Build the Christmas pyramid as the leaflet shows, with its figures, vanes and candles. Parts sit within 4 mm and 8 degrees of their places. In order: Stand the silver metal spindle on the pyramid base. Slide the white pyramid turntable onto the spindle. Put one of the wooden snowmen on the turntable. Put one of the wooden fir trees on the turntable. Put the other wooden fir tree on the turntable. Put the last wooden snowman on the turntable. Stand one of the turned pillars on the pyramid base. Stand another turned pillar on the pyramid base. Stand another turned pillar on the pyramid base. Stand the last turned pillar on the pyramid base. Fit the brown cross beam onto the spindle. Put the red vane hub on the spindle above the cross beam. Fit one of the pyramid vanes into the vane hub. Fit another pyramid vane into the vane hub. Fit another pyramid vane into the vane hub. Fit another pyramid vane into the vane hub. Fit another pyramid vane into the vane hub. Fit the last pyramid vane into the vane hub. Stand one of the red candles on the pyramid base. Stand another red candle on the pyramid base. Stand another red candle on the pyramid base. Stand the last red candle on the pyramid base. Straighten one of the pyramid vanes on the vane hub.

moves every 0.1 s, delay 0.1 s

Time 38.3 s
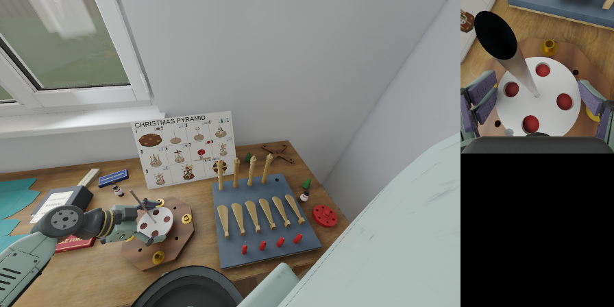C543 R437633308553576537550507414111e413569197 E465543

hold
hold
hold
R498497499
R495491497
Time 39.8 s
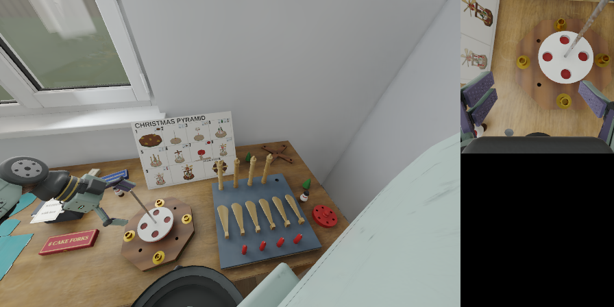C543 R412617316549585518527505404114e405560218 E465543

R468495523498516510460
R467497524498516509460
R467499524498516509460
R467500526499516509462
R466502527500516509500
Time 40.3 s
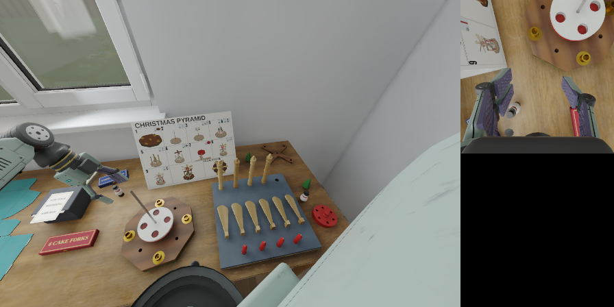C543 R395614329538593501497502400070e401557243 E465543

R464506529501516509500
R466510528501514509500
R469513526501511508500
R478514519501508506500
R488514511
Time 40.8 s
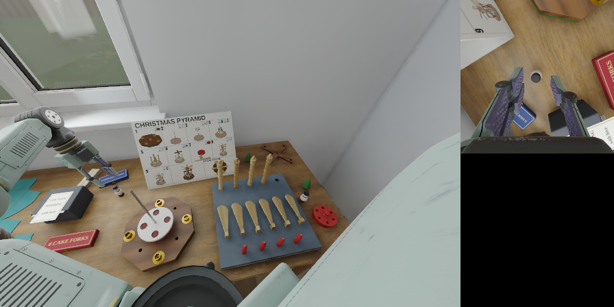C543 R377617343524597494471501404041e403560267 E465543

R494511505500502502500
hold
hold
R499500500501500501500
hold
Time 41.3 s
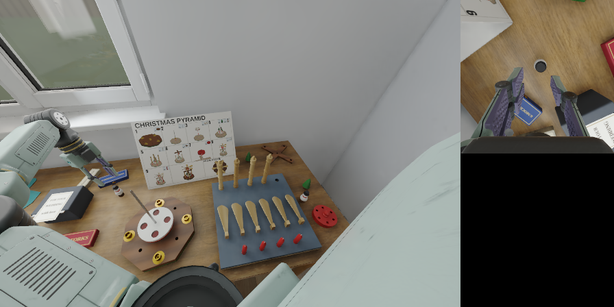C543 R374621346521598493466500406041e404563272 E465543

R500500500
hold
R501504499
R503510496
R504516494
